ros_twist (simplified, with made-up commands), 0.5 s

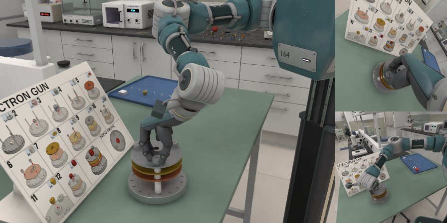R 549 55 123, 2 2 -100, 39 -92 -1, 16, tips 16 32 124, 24 61 125, 6 63 125, -10 43 56, -22 42 51. Base. Camera 805 635 523, -40 -82 -41, -90 44 -1

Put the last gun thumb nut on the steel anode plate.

twist: {linear: {x: -0.009, y: -0.001, z: -0.001}, angular: {x: -0.01, y: 0.04, z: 0.05}}
gripper: {position: 0.019}
thumb: {thumb_x: 0.002, thumb_y: -0.036, thumb_z: 0.011}
index: {index_x: 0.003, index_y: 0.017, index_z: 0.004}
middle: {middle_x: 0.001, middle_y: 0.018, middle_z: 0.006}
ring: {ring_x: 0.000, ring_y: 0.000, ring_z: 0.000}
little: {little_x: 0.000, little_y: 0.000, little_z: 0.000}
cmd_vel: {linear: {x: 0.000, y: 0.000}, angular: {z: 0.000}}
